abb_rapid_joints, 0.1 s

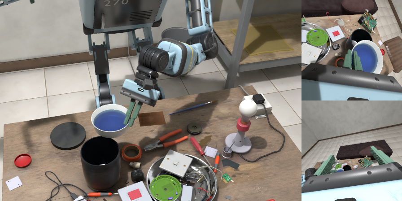R joints 41 73 40 137 72 -73 -147, 454 -393 564, 95 14 -28, 14 -99 -2, 110. L joints 77 -1 -50 87 -151 75 28, 586 -110 199, 45 -48 -76, -53 -82 20, 5. Torso joints 334. Camera 1377 -284 1021, -71 22 -67, 26 96 3
T_ROB_R: MoveAbsJ [40.7,73.3,39.5,137.2,72.4,-73.3,-146.8], vmax, fine, tool0;
T_ROB_R: g_MoveTo 110.0;
T_ROB_L: MoveAbsJ [76.9,-0.8,-50.2,86.9,-151.2,74.7,28.4], vmax, fine, tool0;
T_ROB_L: g_MoveTo 4.9;
Set_torso [334.4];

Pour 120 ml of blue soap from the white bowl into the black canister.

T_ROB_L: MoveAbsJ [78.0,-1.2,-50.0,85.1,-150.6,74.2,27.6], vmax, fine, tool0;
T_ROB_L: g_MoveTo 0.1;
